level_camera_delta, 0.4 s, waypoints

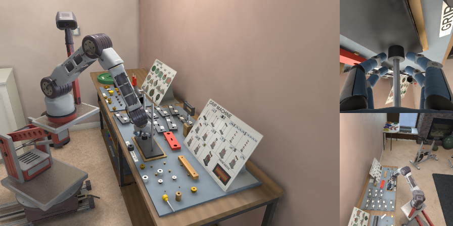R -116 738 1219, 7 78 63, -99 0 11, 42, tips 18 -29 146, 18 30 146, -18 29 146, -18 -29 146. Base. Camera 798, 2 44 90, 100 -4 0

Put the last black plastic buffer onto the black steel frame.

R497462477500500500501t500499500i500500500m500501500r500499500 B500500500
